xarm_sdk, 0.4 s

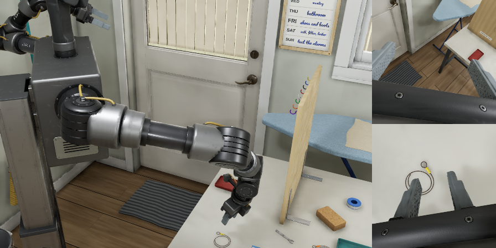R 528 -183 86, -13 31 -94, 88 47 3, 40. L 222 509 631, 87 -2 -50, -7 -99 -8, 110. Base. Camera 66 -1181 1079, 25 84 -49, 96 -28 0
right.set_servo_cartesian([528.2, -182.7, 85.6, 178.2, -19.5, 118.6])
right.set_gripper_position(307)
left.set_servo_cartesian([222.5, 509.2, 630.8, -171.4, -59.8, -11.3])
left.set_gripper_position(850)
base.move(0.0, 0.0, 0.0)

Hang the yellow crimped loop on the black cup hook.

right.set_servo_cartesian([520.5, -192.6, 74.2, 179.8, -18.1, 121.1])
left.set_servo_cartesian([222.2, 508.9, 631.0, -171.4, -59.8, -11.4])
base.move(0.2, 0.0, 0.0)
